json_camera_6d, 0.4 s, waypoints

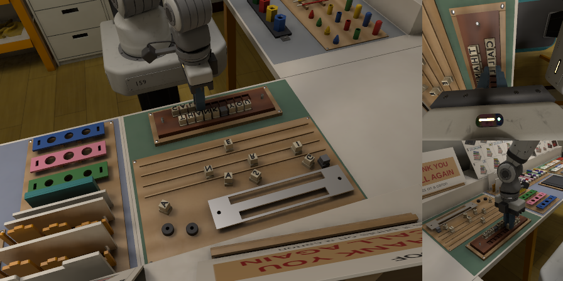R -27 -89 755, 6 66 75, -27 -71 65, 14. Camera 1349, -6 -65 -75
{"arm": {"position": [-0.027, -0.089, 0.755], "rotation": [-0.962, 0.239, -0.131, -0.266, -0.714, 0.647], "gripper": 0.014}}

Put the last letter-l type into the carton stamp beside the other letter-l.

{"arm": {"position": [-0.027, -0.087, 0.757], "rotation": [-0.962, 0.239, -0.131, -0.266, -0.715, 0.647], "gripper": 0.000}}
